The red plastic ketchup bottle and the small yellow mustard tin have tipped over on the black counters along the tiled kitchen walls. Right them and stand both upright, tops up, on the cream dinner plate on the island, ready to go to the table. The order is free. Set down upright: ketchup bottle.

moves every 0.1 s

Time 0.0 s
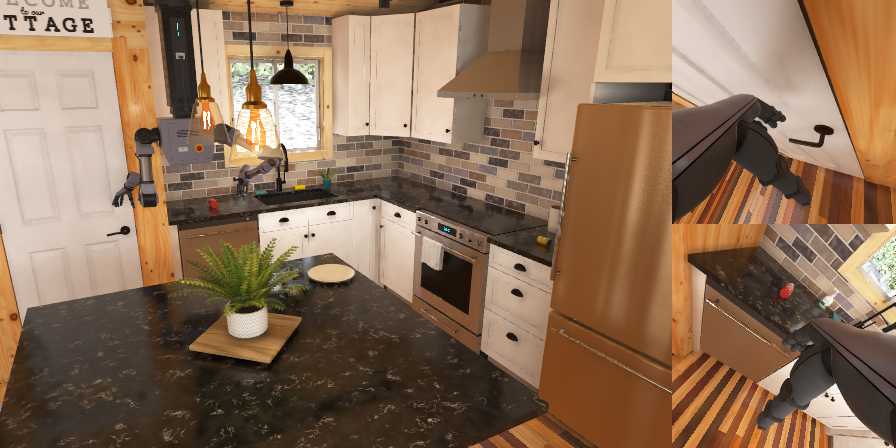C517 R336695999500600500455500589096t515488623i526605624m505606625r484606622l460602603e404617967 L161695986499600504593503463096t515512623i526395624m505394625r484394622l460398603e229665909

hold
B499497498
B495489492
B490478485
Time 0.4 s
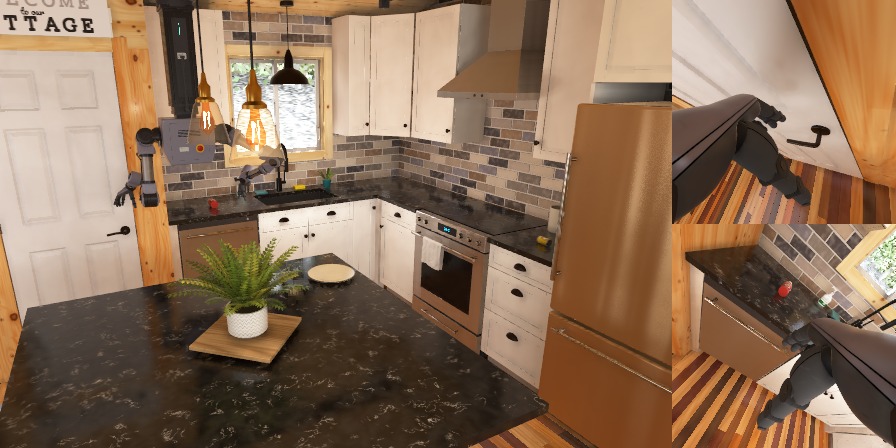C517 R340695999500600500457500590096t515488623i526605624m505606625r484606622l460602603e407617966 L164695988499600504592503461096t515512623i526395624m505394625r484394622l460398603e231665910

B485468478
B481458471
B477451466
B475447463
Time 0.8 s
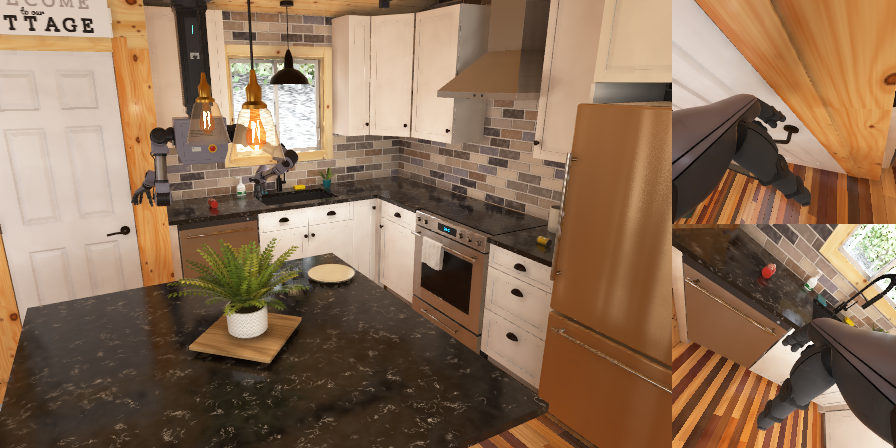C517 R370695999500600500465500594096t515488623i526605624m505606625r484606622l460602603e427617956 L191695999499600504588503453096t515512623i526395624m505394625r484394622l460398603e248665915

B473443460
B472441459
B473443460
B474447462
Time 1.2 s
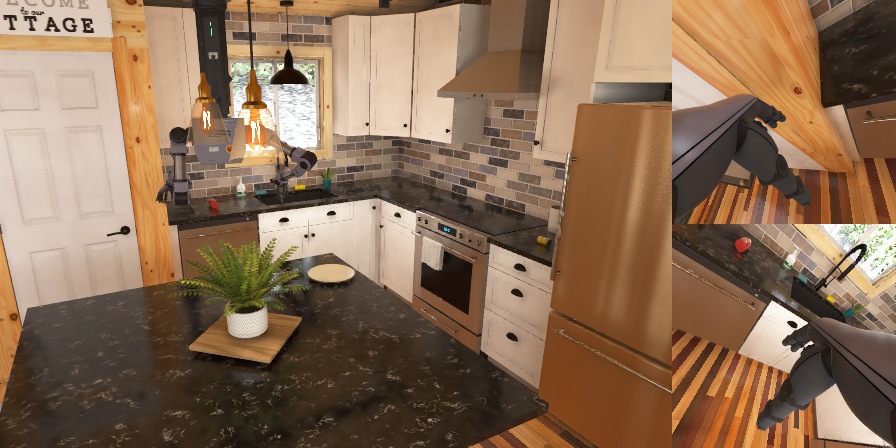C517 R409695999500600500477500597096t515488623i526605624m505606625r484606622l460602603e456617938 L227695999499600504582503442096t515512623i526395624m505394625r484394622l460398603e273665919

B477452466
B481459472
B485468478
B490478484
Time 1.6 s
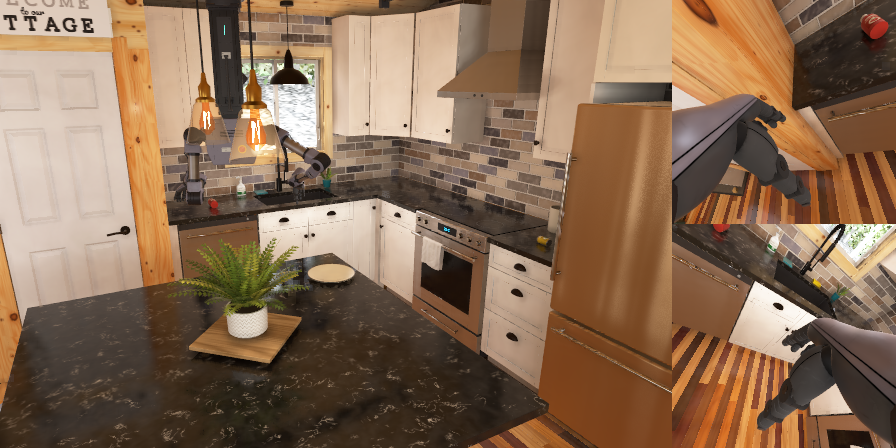C517 R434695999500600500485500599096t515488623i526605624m505606625r484606622l460602603e476617922 L251695999500600504577503436096t515512623i526395624m505394625r484394622l460398603e291665920

B495488491
B501496495
B509499490
B519497480
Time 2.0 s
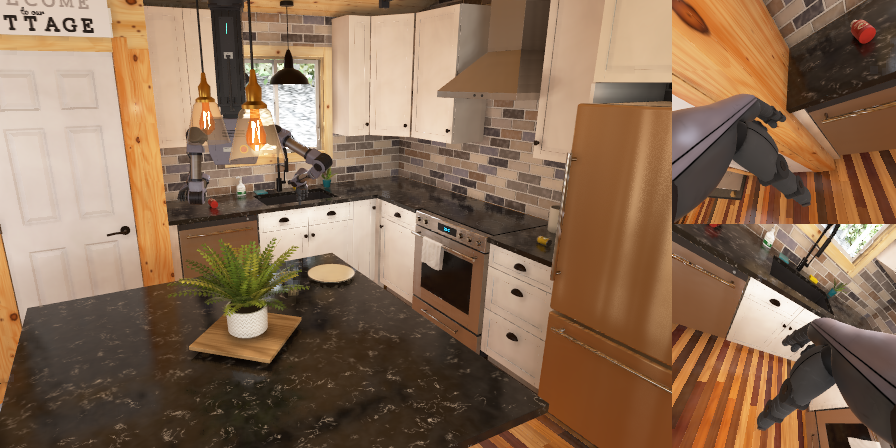C517 R437695999500600500488500599096t515488623i526605624m505606625r484606622l460602603e478617919 L255695999500600504575503434096t515512623i526395624m505394625r484394622l460398603e294665922

B529493468
B537490458
B544487449
B551485441
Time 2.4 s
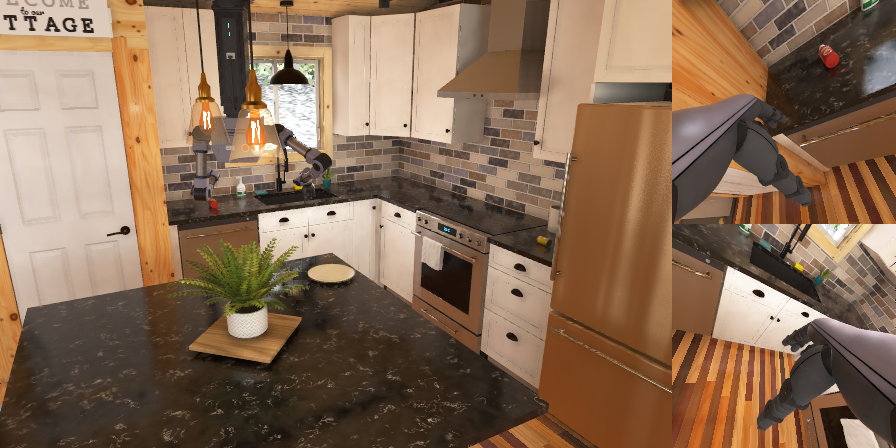C517 R450695999500600500502500600096t515488623i526605624m505606625r484606622l460602603e478617920 L270695999500600504565503424096t515512623i526395624m505394625r484394622l460398603e295665945

B556484435
B561483430
B563482428
B565481425
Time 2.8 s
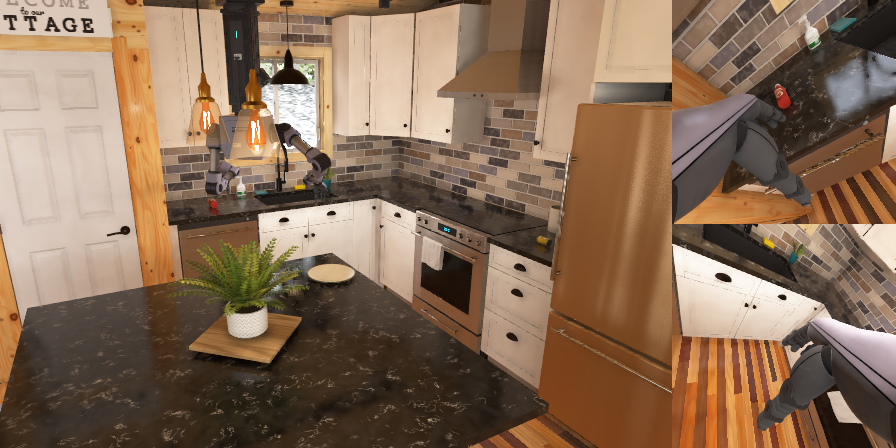C517 R470695999500600500523500597096t515488623i526605624m505606625r484606622l460602603e477617921 L303695999501600504547503412096t515512623i526395624m505394625r484394622l460398603e304665984

B563481426
B562482427
B560483431
B555485438
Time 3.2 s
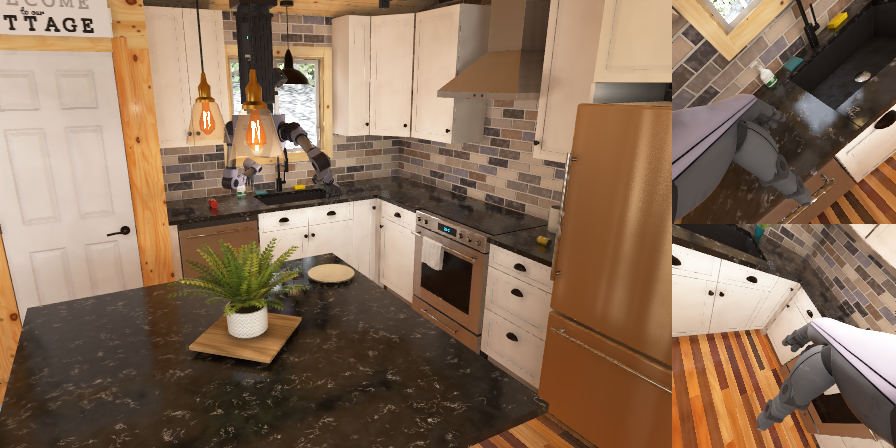C517 R491695999500600500544500590096t515488623i526605624m505606625r484606622l460602603e476617922 L343695999502600503527503404096t515512623i526395624m505394625r484394622l460398603e322666999

B548487445
B542489451
B534491461
B525493472
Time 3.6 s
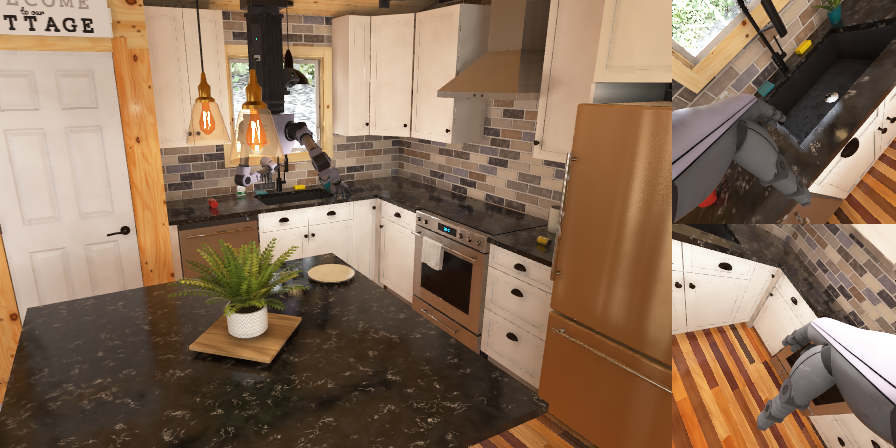C517 R505695999500600500556500583096t515488623i526605624m505606625r484606622l460602603e476617923 L373695999502600503513503401096t515512623i526395624m505394625r484394622l460398603e339666999

B515496483
B506499493
hold
hold
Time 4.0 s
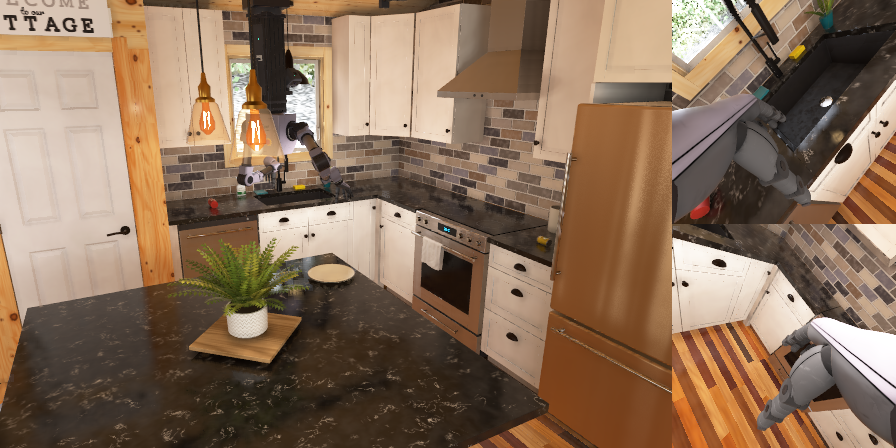C517 R506695999500600500557500582096t515488623i526605624m505606625r484606622l460602603e476617923 L377695999502600503511503401096t515512623i526395624m505394625r484394622l460398603e342665999

hold
hold
hold
R500504500e500504500 L500504500e500504500
R500510500e500510500 L500510500e500510500
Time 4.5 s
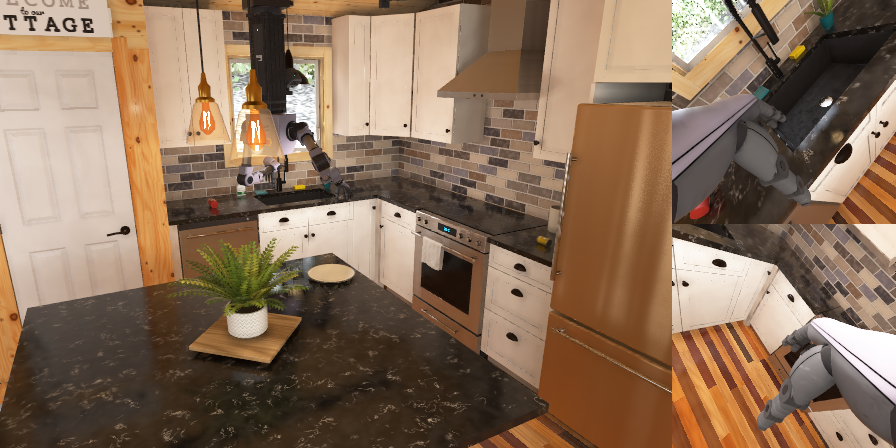C517 R507696999500600500557500582096t515488623i526605624m505606625r484606622l460602603e476618923 L377696999502600503511503401096t515512623i526395624m505394625r484394622l460398603e342666999

R500517500e499517500 L500517500e500517500
R500523500e493527500 L500523500e500520499
R500526501e487532501 L500525500e500521499
R499525501e490530501 L500524500e500520499
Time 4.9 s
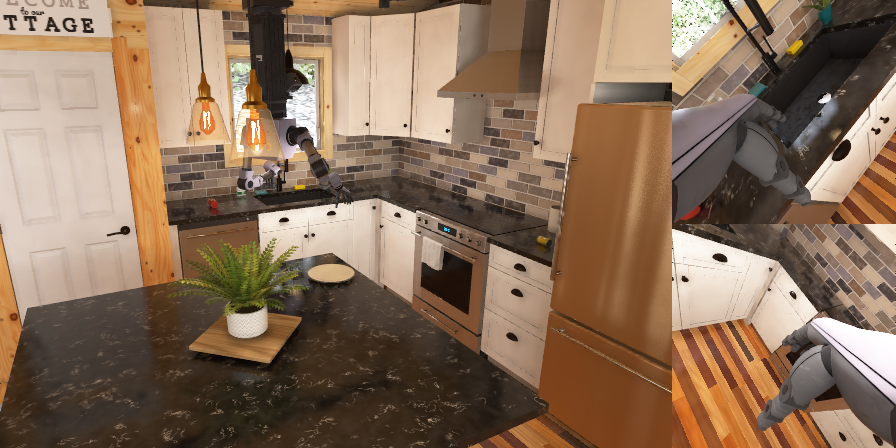C517 R507705999500600500557500582096t515488623i526605624m505606625r484606622l460602603e473628923 L377705999502600503511503401096t515512623i526395624m505394625r484394622l460398603e342674999

R500522500e498523500 L500522500e500521500
R500519500e503518500 L500520500e500520500
R500520500e500520500 L500521500e500520500
R500521500e500521500 L500520500e500520500
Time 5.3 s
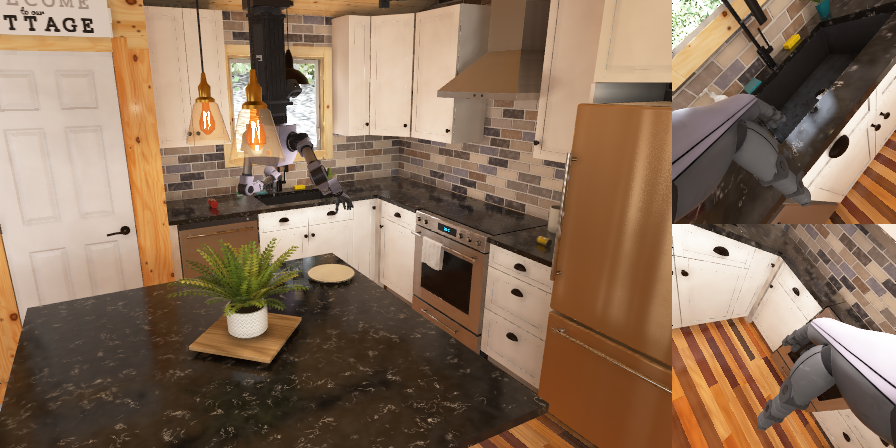C517 R507715999500600500557500582096t515488623i526605624m505606625r484606622l460602603e472638923 L377715999502600503511503401096t515512623i526395624m505394625r484394622l460398603e342683999

R500521500e500521500 L500520500e500521500
R500520500e502519500 L500520500e500521500
R500519500e502519500 L500520500e500520500
R500519500e502518500 L500519500e500520500
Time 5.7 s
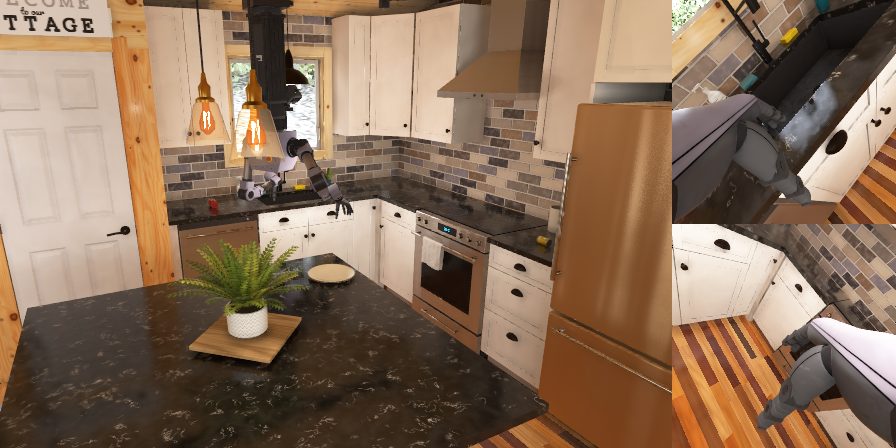C517 R507724999500600500557500582096t515488623i526605624m505606625r484606622l460602603e472647923 L377724999502600503511503401096t515512623i526395624m505394625r484394622l460398603e342692999

R500515500e511510499 L500515500e500520501
R500509500e514502499 L500508500e500515501
hold
R500500500
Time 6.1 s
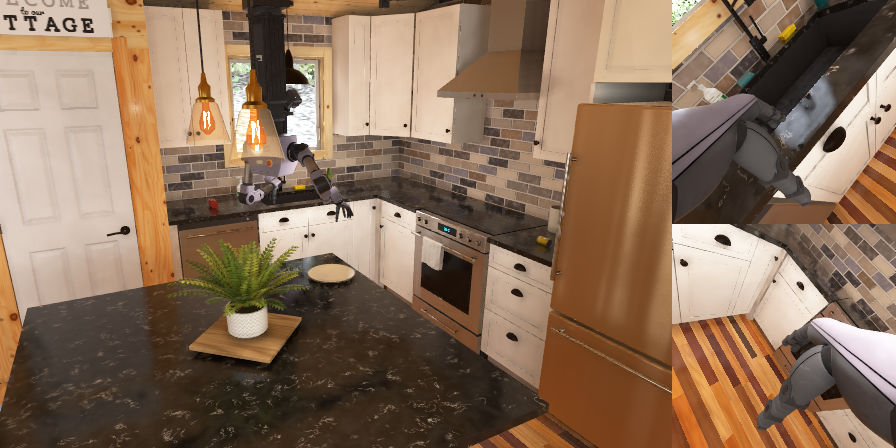C517 R507728999500600500557500582096t515488623i526605624m505606625r484606622l460602603e477650923 L377727999503600503511503401096t515512623i526395624m505394625r484394622l460398603e342699999

hold
hold
hold
R507502501499501498500t500503501i500497501m500497500r500497500l501498501 L488500505499495501500t500497501i500503501m500503500r500504500l501502501
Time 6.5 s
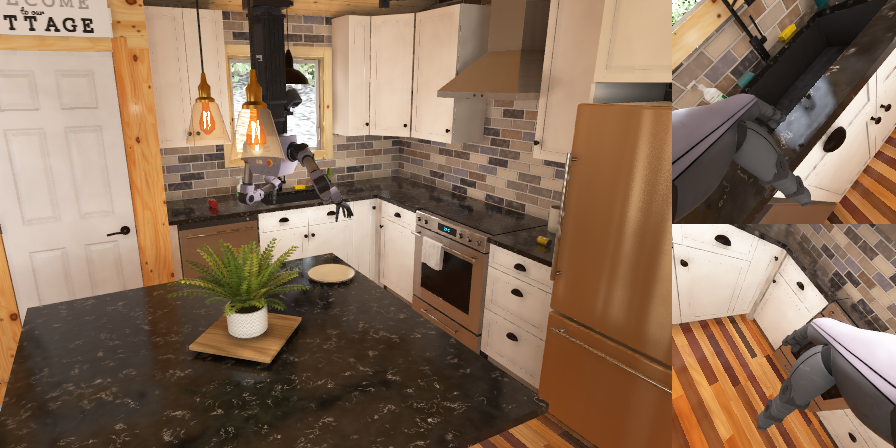C517 R507728999500600500558500582096t515488623i526605624m505606625r484606622l460602603e476649923 L377728999502600503512502401096t515512623i526395624m505394625r484394622l460398603e342698999

R515504502499503495500t500507501i499493501m500493500r501493500l501495503 L475500511498490501500t500496501i500505501m500505500r500505500l501503502
R520506505498504493500t500510501i499490501m500490500r501490500l502493504 L465498517498486502500t500495501m500505500r500505500
R524506505497504492500i499490500m500489500r501490500l501494503 L460498518498483503500t500496501i500504500m500505500r500504500
R527504506497504491500t500505500i500496500m500495500r500495500 L460498518498482503500t500493501i500503500m500502500l501502501
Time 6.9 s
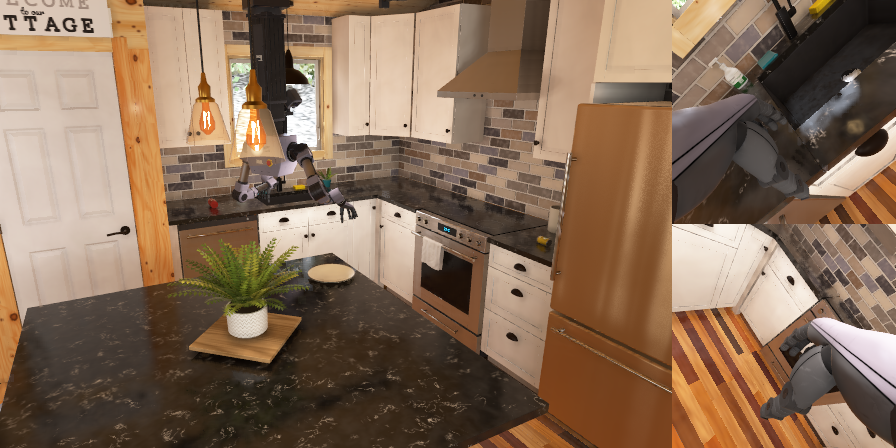C517 R517730999511599496562497578081t515498624i525593626m505595625r485595622l462594607e470660927 L361727999499600500534500406091t515506624i525401626m505400625r484400622l461401605e329696999

R528503507496504491500t500504500i500497500m500496500r500496500l501497501 L459497517498482503500t500499500i500501500r500501500l500499500
R527502508495504491500t500508501i500498500 L459496517499482503500t500496500i500502500m500501500r500501500l500502501
R526501509495504491500t500502500i500500499r500499500l500499500 L460496516499482504500t500502499i500499500
R527499509495503491500t500503500i500499500r500499500l500499500 L459496515498482504500
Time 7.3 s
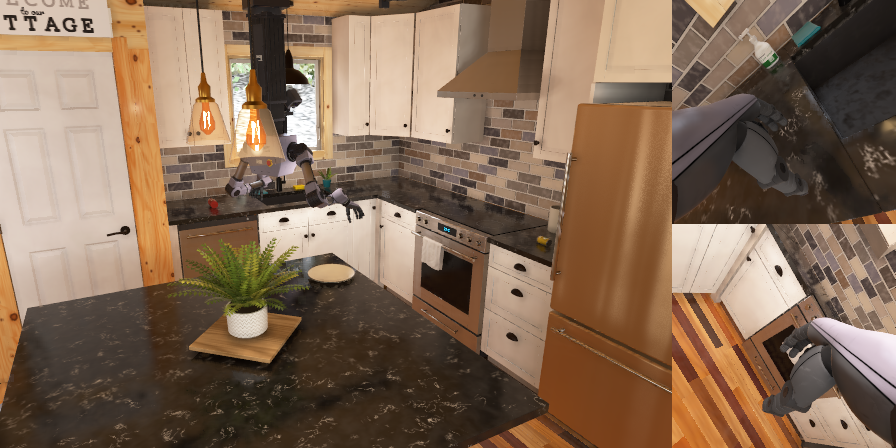C517 R530731999522597488566494575074t515503625i525592625m505593625r485593622l463592608e466673936 L343726999495600497559500419087t515504624i525402626m505401625r485401622l461403606e315689999

R527498510495503491500t500498500m500499500l500498501 L460495515498482503500i500499500
R526497510494503492500 L460495513499482503500t500501500
R526496510494503492500 L460494512499482504500
R526495511494504492500l500501500 L460494512499482504500
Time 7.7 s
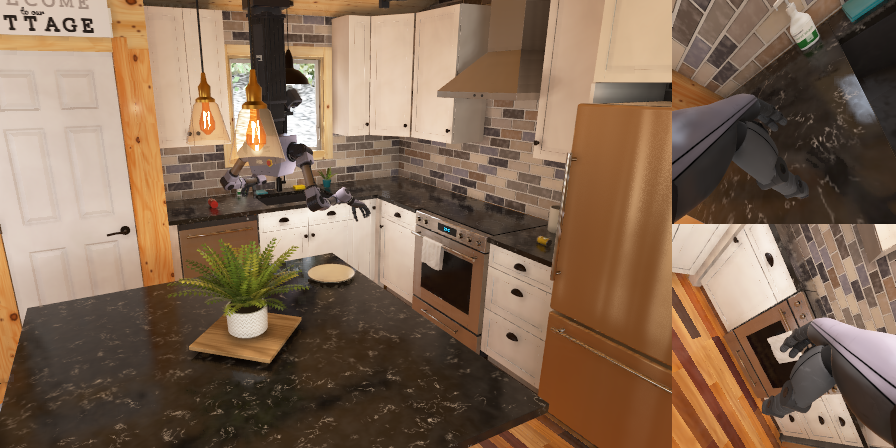C517 R542729999533592479568492573075t515502625i525591626m505592625r485592622l463590609e466683948 L325723999492599493579502439089t515505624i525402626m505401625r485401622l461403606e304679999

R525495512494504492500 L461493512499482503500
R525494513494503492500 L460492510499482503500
R526493512493503493500 L458492509500482503500
R524493513493503493500 L459493508500482503500
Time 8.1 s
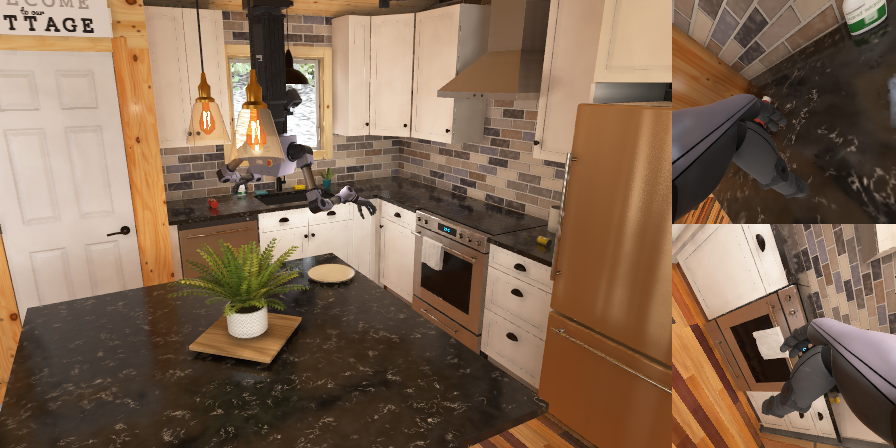C517 R553726999540586468571492570075t515502625i525591626m505592625r485592622l463591609e468690962 L307720999490599490593505462089t515505624i525402626m505401625r485401622l461403606e296667999

R525492513493503493500 L458493508500482503500
R524491514493503494500 L456492508501482502500
R524490514492503494500 L455492506501482502500
R523490514492503494500 L454492504502482501500
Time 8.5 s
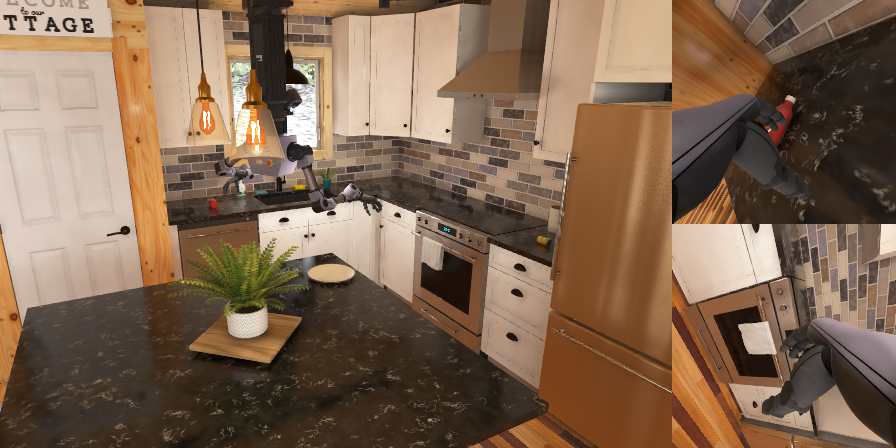C517 R564722999546578457574493567075t515502625i525591626m505592625r485592622l463591609e472694978 L288717999491599488599508490089t515505624i525402626m505401625r485401622l461403606e291656999

R522490514493503494500 L456493502502482501500
R523488514492503494500 L454494500503482501500
R523487514492503495500 L456495498504482500500
R521488514493503495500 L457497495504483499500
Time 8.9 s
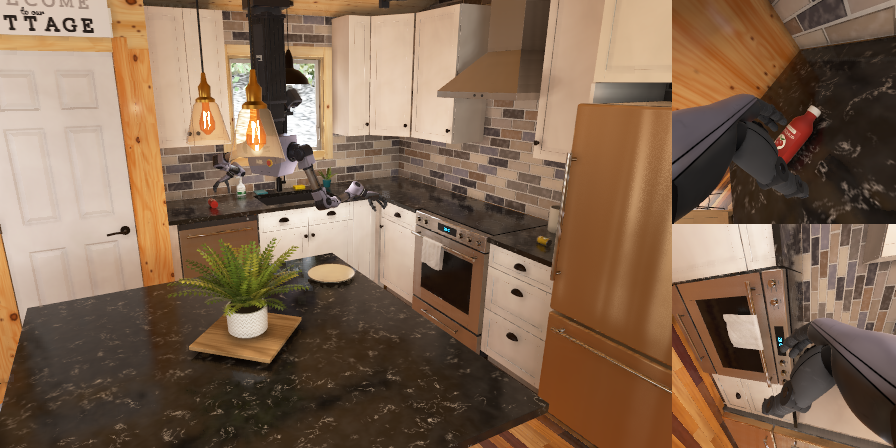C517 R574716999549569446577495564075t515502625i525591626m505592625r485592622l463591609e477694992 L268715999494599491598508518089t515505624i525402626m505401625r485401622l461403606e287644999

R519488513493503496500 L459501492504483499500
R515490510494502497500 L462506490505483498500
R513491508495501497500 L467510488506485497500
R508494505496501498500 L475510489505489498500
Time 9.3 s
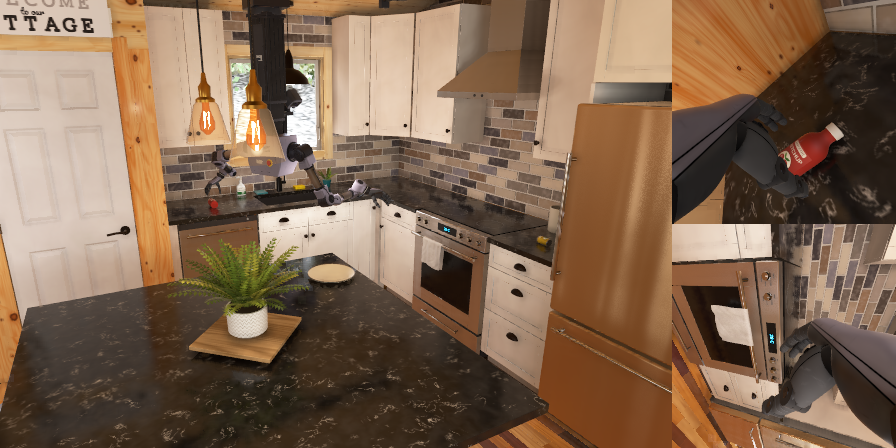C517 R581712999550561439578497562075t515502625i525591626m505592625r485592622l463591609e481692999 L252718999499600498591502541089t515505624i525402626m505401625r485401622l461403606e285638999

R505497504 L485508493503493499500
R503498501499500499500 L495505496
R501499500
hold
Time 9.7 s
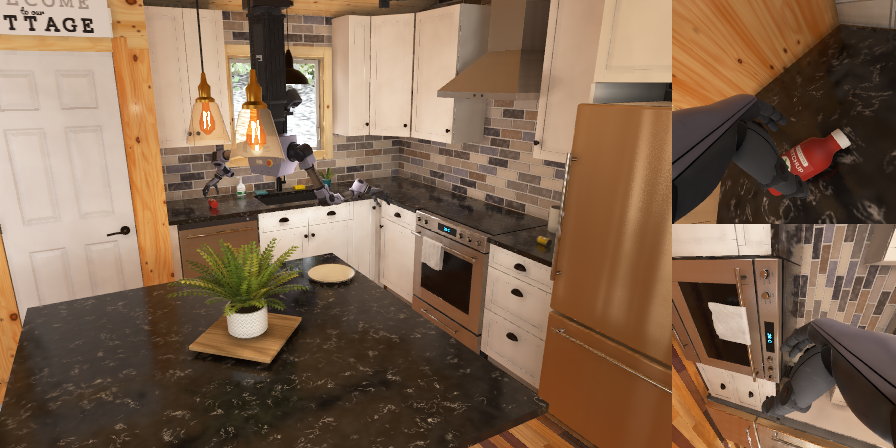C517 R582711999551560438578498562075t515502625i525591626m505592625r485592622l463591609e482691999 L250719999500600500589500545089t515505624i525402626m505401625r485401622l461403606e285638999

L500499500500500500500
hold
L500500500
hold
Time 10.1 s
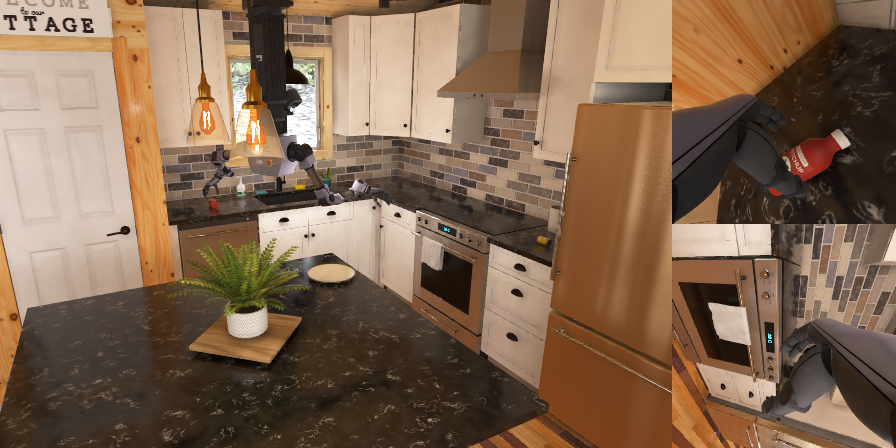C517 R582711999551560438578497562075t515502625i525591626m505592625r485592622l463591609e482691999 L250719999500600500589500545089t515505624i525402626m505401625r485401622l461403606e285638999

hold
L500510499
L501521498t500498500i500501500m500502500r500502500l500501501
L502526497t500494500i500505500m500505500r500505500l501504502
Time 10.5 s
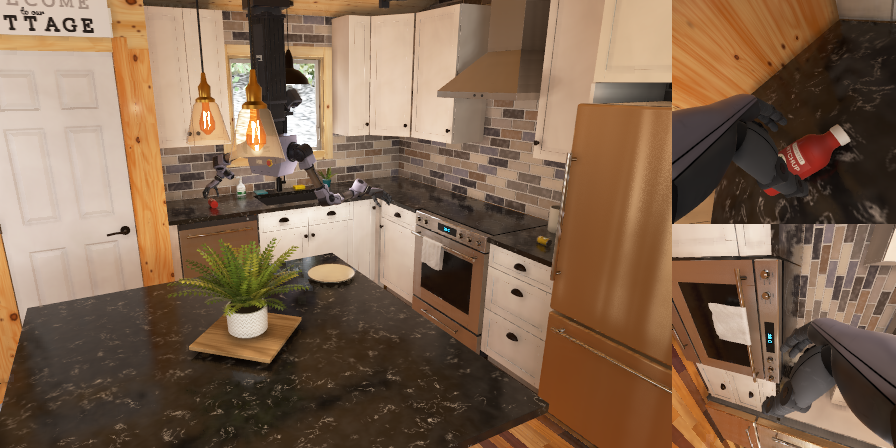C517 R582711999551560438578497562075t515502625i525591626m505592625r485592622l463591609e482691999 L250725999500600500589500545087t515504624i525402626m505402625r485402622l462404606e287646999

L501526498t500491500i499508500m500508500r501508500l501507503
L501525499i499510500m500510500r501510500l502508503
L501525499t500495500i500504500m500505500r500505500l501503501
L501520500t500496500i500504500m500505500r500504500l501503501
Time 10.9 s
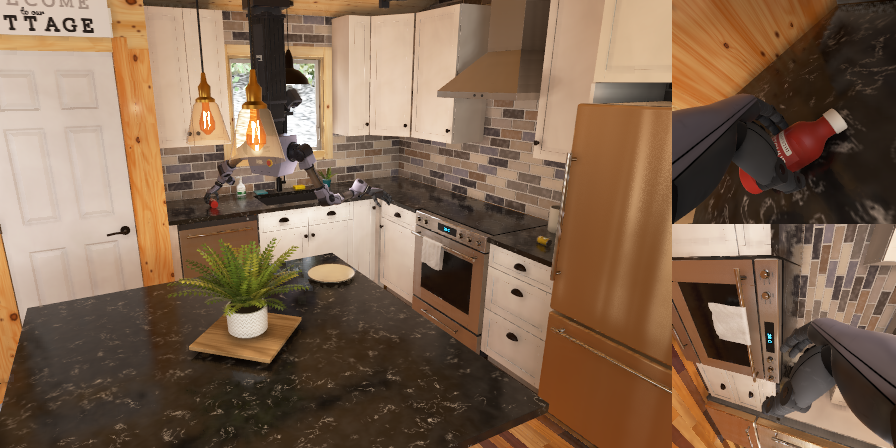C517 R582711999551560438578497562075t515502625i525591626m505592625r485592622l463591609e482691999 L251736999501600500589500545069t515496624i524411626m505411625r486412622l463411609e296659999

L500514500t500492500m500501500
L500507500t500499500i500501500m500501500
L500502500t500498500i500501500m500501500l500501500
Lt500502500l500499499
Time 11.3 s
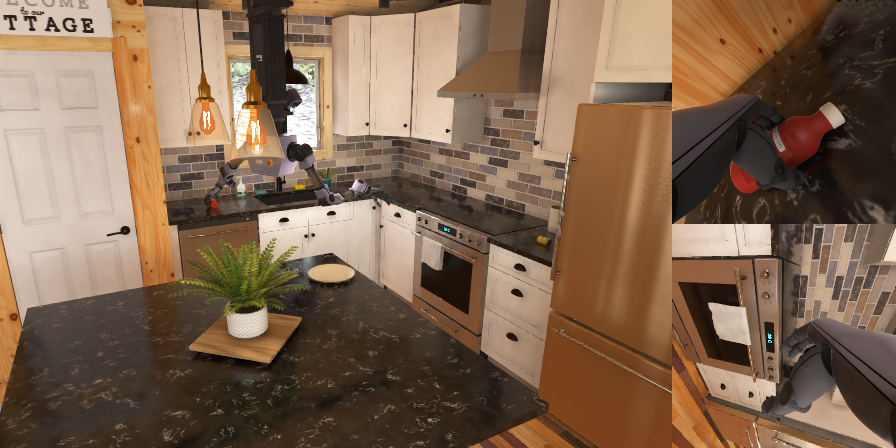C517 R582711999551560438578497562075t515502625i525591626m505592625r485592622l463591609e482691999 L251738999500600500589500545064t515492624i524413626m505413625r486413622l464413610e299662999

Ll500499499
Lt500499500i500501500m500502500r500502500l500501500
Lt500495500i500504500m500505500r500505500l501505500
Lm500505500l501507500
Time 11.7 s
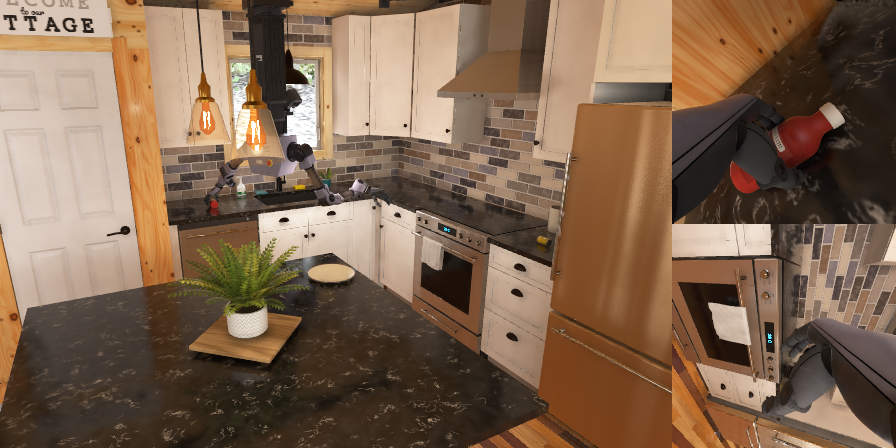C517 R582711999551560438578497562075t515502625i525591626m505592625r485592622l463591609e482691999 L251738999500600500589500545059t515490624i524416626m505417625r486416622l464416609e299662999

Lt500495500i500504500m500505500r500505500l501505500
Lt500496500i500505500m500505500r500505500l501505500
Lt500496500m500505500r500505500l501506500
Lt500501500i500505500m500505500r500505500l500501500
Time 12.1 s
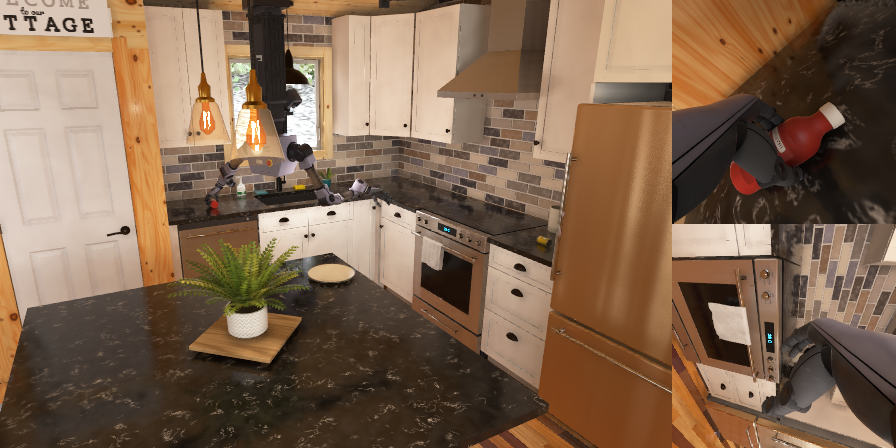C517 R582711999551560438578497562075t515502625i525591626m505592625r485592622l463591609e482691999 L251738999500600500589500545052t515488625i523421626m505422625r486421622l465422609e299662999

Li500505500m500499500r500499500
Li500505500
Lt500494500i500502500m500502500r500501500l500501500
Lt501480498i499508499m500507499
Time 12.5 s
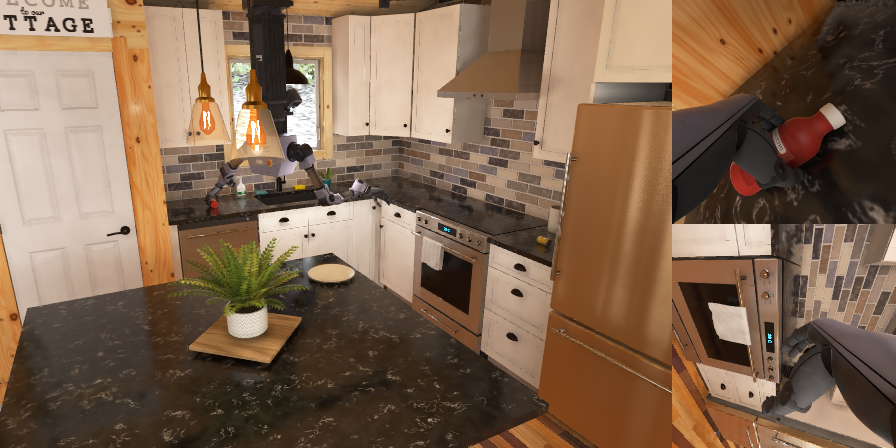C517 R582711999551560438578497562075t515502625i525591626m505592625r485592622l463591609e482691999 L251738999500600500589500545051t515489625i523423626m505422626r486421622l465421609e299662999

Lt502469494i499514497m500510498r500504500l500502500
Lt502467492i499516496r500504499l500503500
Lt502467492i499518496m500511497r500505499
Ll500503500
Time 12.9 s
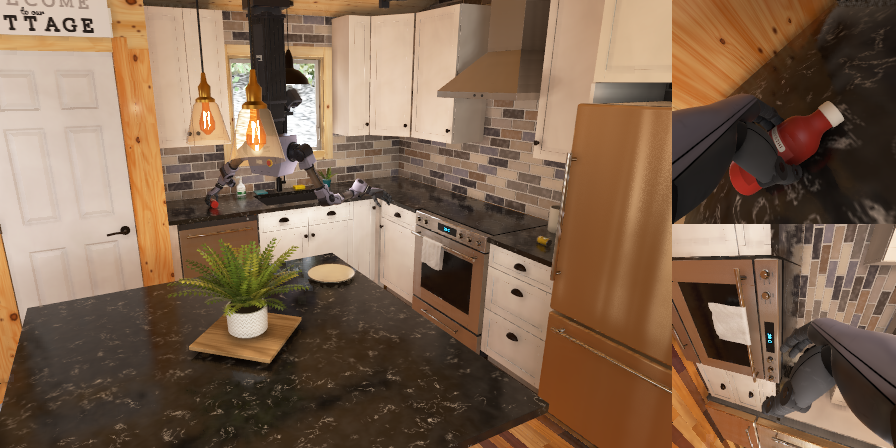C517 R582711999551560438578497562075t515502625i525591626m505592625r485592622l463591609e482691999 L251738999500600500589500545047t516486624i523424625m505423625r486422621l465422609e299662999

Ll500503500
hold
hold
hold
hold
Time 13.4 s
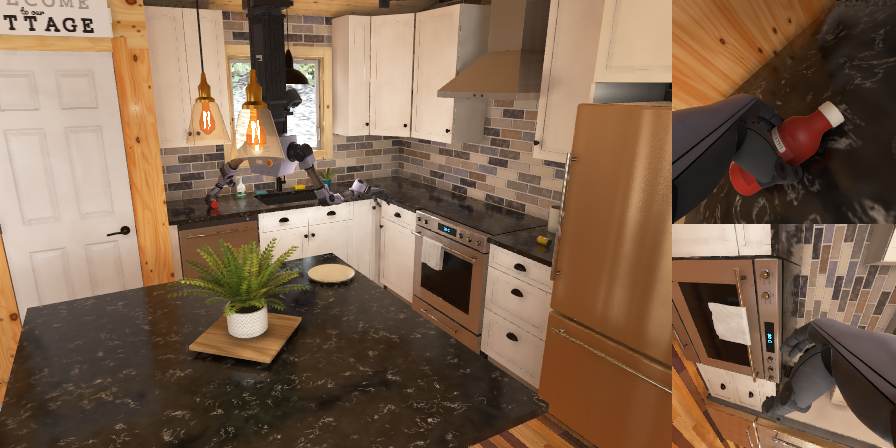C517 R582711999551560438578497562075t515502625i525591626m505592625r485592622l463591609e482691999 L251738999500600500589500545047t516486625i523424625m505424625r486422621l466423609e299662999

L499498500
hold
hold
hold
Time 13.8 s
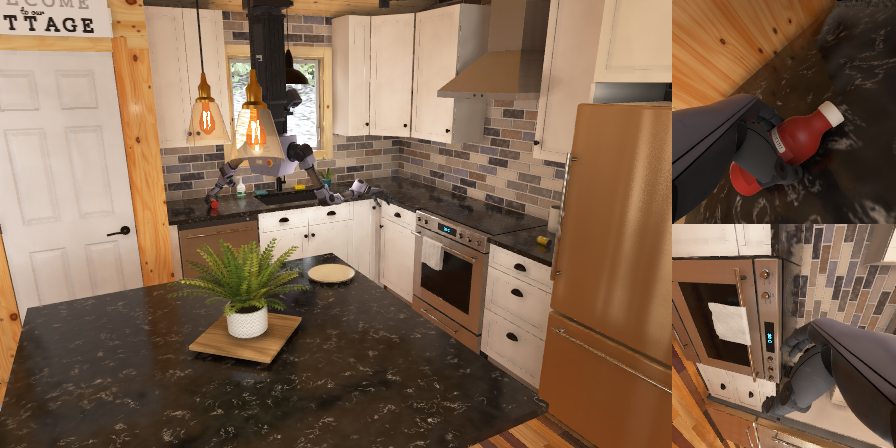C517 R582711999551560438578497562075t515502625i525591626m505592625r485592622l463591609e482691999 L250738999500600500589500545047t516486625i523424625m505424625r486422621l466423609e299662999

L499493501
L499485502
L504475506500502499500
L513469510500505497500
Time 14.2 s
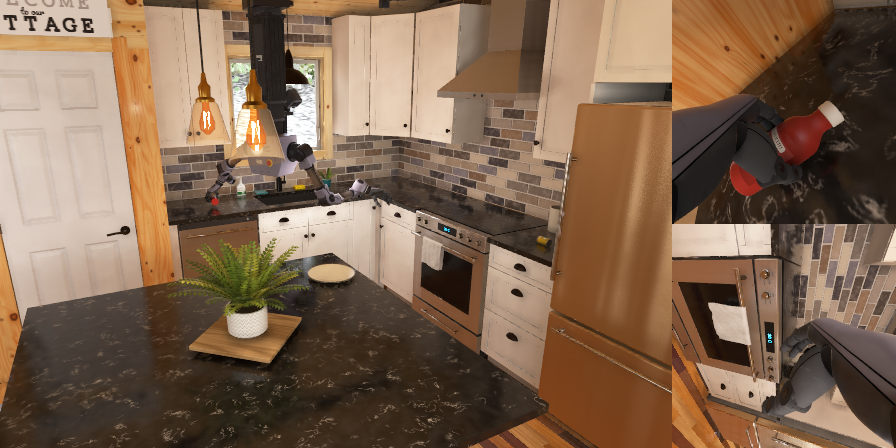C517 R582711999551560438578498562075t515502625i525591626m505592625r485592622l463591609e482691999 L252731999501600500590499543047t516486625i523424625m505424625r486422621l466423609e294657999

L527475516500510495500
L539485522500514493500
L546492524500516492500
L547494523501516492500
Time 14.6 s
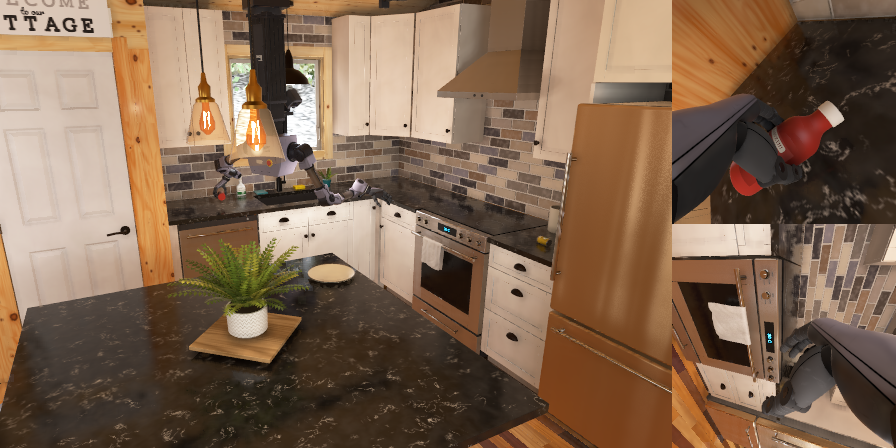C517 R582711999551560438578497562075t515502625i525591626m505592625r485592622l463591609e482691999 L270725999510599499597490523047t516486625i523424625m505424625r486422621l466423609e290650999

L547496519502516491500
L547498516502516491500
L548498515502517491500l500503500
L549499513502517491500
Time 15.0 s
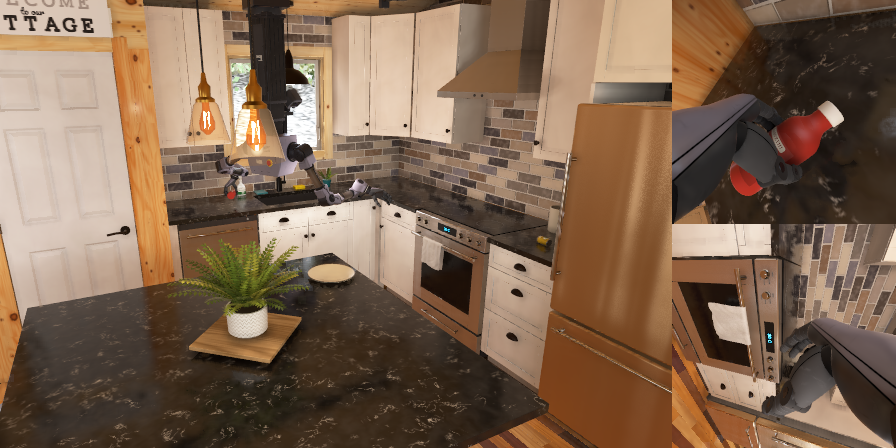C517 R582711999551560438578497562075t515502625i525591626m505592625r485592622l463591609e482691999 L291724999523597498597477498047t516486625i523424625m505424625r486422621l466423609e292653999

L549498511503516491500
L549498509503516491500
L549498508503516491500
L548498506503515492500t501468492l500503500
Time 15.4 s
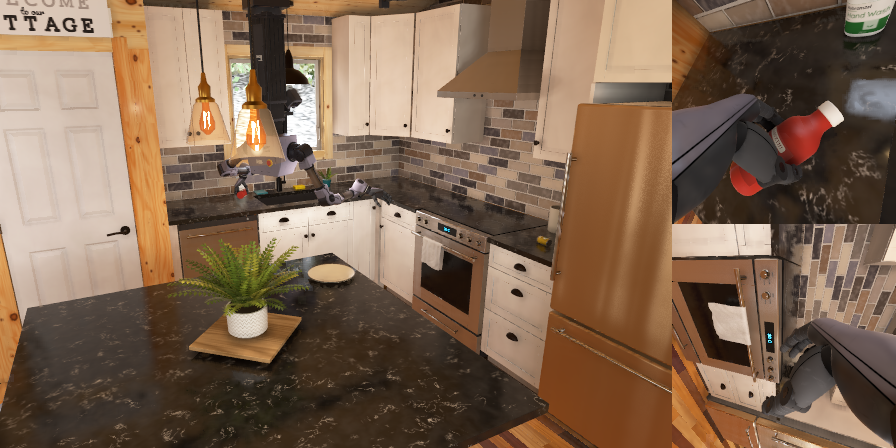C517 R582711999551560438578497562075t515502625i525591626m505592625r485592622l463591609e482691999 L313724999534594495590466474047t516486625i523424625m505424625r486422621l466423609e295658999

L548497505504515492500
L548497504504516491500
L548496502504516491500l500503500
L547496500504515491500l499504500
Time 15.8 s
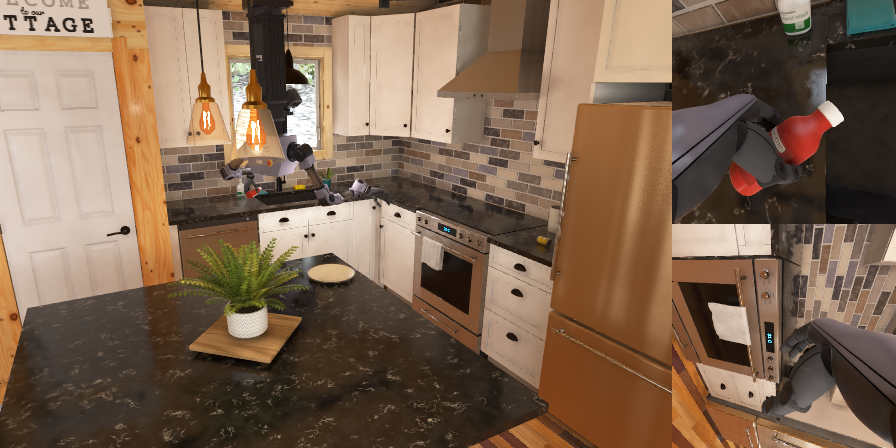C517 R582711999551560438578497562075t515502625i525591626m505592625r485592622l463591609e482691999 L335722999544589491576458451047t516486625i523424625m505424625r486422621l466423609e300665999

L549496499504515490500l499504500
L549496498504515491500l499504500
L549495497505516491500l499503501
L548495496505515491500l499503501
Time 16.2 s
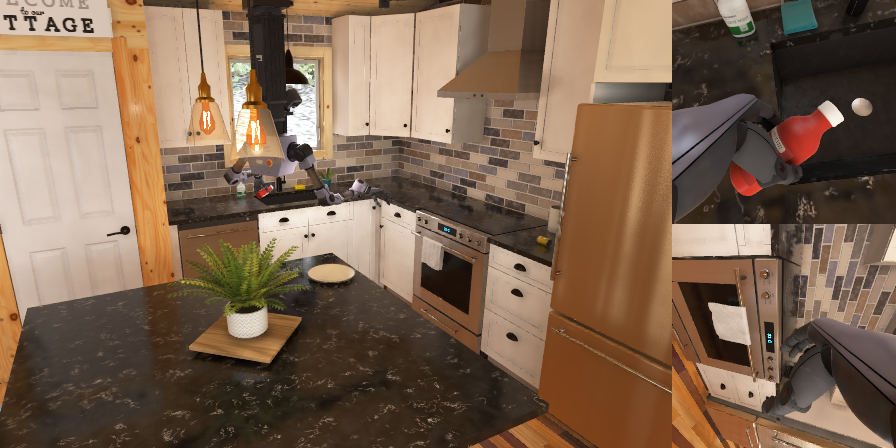C517 R582711999551560438578497562075t515502625i525591626m505592625r485592622l463591609e482691999 L357721999553583486556452432047t516486625i523424625m505424625r486422621l466423609e307672999

L547495495505515491500l499503500
L547495494506515491500l499502500
L548494493506515490500l499501500
L547495492505514490500l499503500
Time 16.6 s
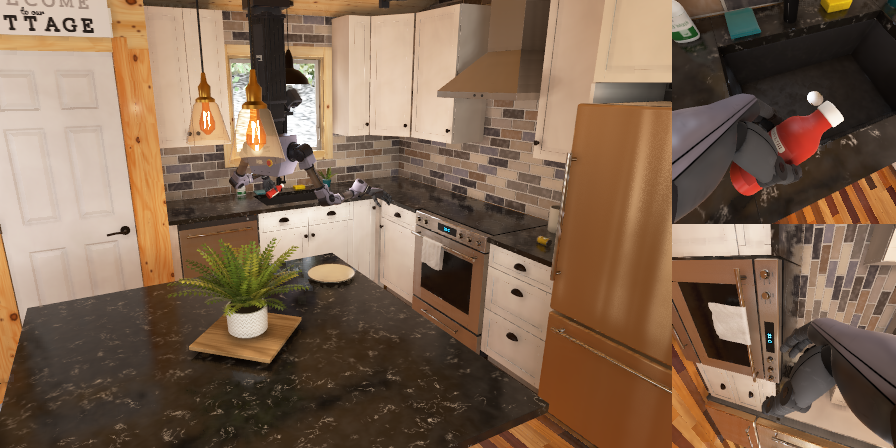C517 R582711999551560438578497562075t515502625i525591626m505592625r485592622l463591609e482691999 L378718999561577479532453418047t515486625i523424625m505423625r486422621l465422609e317680999

L547494491506514491500l499503500
L548494490506514491500l499503500
L549493488506514490500l499503500
L549493487506514490500l499503500
